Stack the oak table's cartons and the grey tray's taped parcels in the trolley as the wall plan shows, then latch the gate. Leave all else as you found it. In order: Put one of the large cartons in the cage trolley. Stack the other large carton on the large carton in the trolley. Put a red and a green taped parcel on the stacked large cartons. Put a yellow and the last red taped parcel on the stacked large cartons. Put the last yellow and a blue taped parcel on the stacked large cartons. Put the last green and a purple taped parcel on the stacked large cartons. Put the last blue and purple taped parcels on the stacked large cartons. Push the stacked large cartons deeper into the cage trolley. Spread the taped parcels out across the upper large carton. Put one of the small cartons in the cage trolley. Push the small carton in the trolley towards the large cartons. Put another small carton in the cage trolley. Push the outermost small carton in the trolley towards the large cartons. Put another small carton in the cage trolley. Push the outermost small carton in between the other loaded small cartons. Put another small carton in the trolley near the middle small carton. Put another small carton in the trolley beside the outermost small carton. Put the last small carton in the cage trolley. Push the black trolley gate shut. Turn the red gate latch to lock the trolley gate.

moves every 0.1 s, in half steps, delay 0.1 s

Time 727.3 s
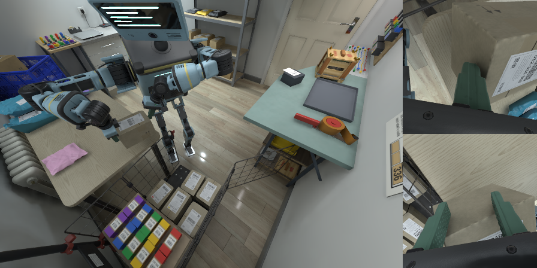C551 R388642363476594523446467578054e328591377 L427641393451586488423451459000e526578419

B502501517
B502501516
B502501515
B502501514
B502501513
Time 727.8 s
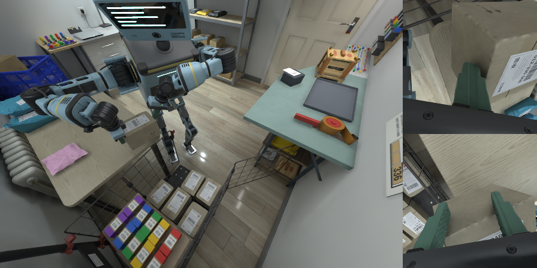C551 R397642359475594521441467574054e336591370 L433641392452586485426451454000e531578424

B502501511
B501501509
B501500507
B501500504
B500500502
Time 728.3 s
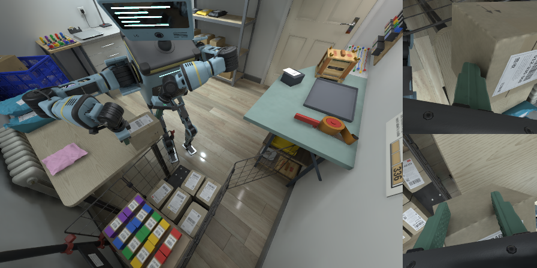C551 R402642358474594520439467572054e341591366 L437641391452586484428451452000e534578427

B500500502
B500500503
B501500505
B501501508
B502501511
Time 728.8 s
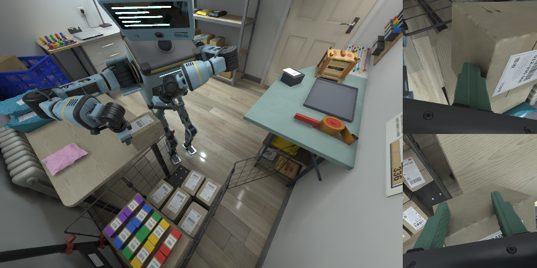C551 R403642357474594520438468571054e343591365 L439641391452586483428451451000e534578428

B502501513
B502501514
B502501515
B502501515
B502501516
